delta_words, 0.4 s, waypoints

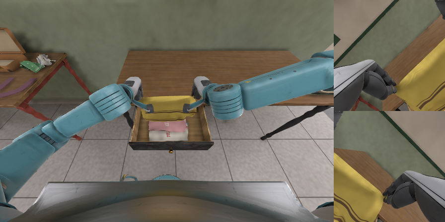R 121 353 332, -1 95 32, -1 -32 95, 0, tips 14 42 123, 22 50 126, 5 42 122. L -116 353 329, 0 95 32, 1 32 -95, 0, tips 15 -37 124, 21 -48 125, 5 -45 122. Base. Head 0 55. Camera 1399, 0 82 57, 100 0 0

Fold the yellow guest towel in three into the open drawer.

R left 1 down 56 near 38 tipnear 1 open 1t506534481i496475486m500493496 L left 1 down 57 near 38 tipnear 1t505463481i496526485m500507496 B500500500
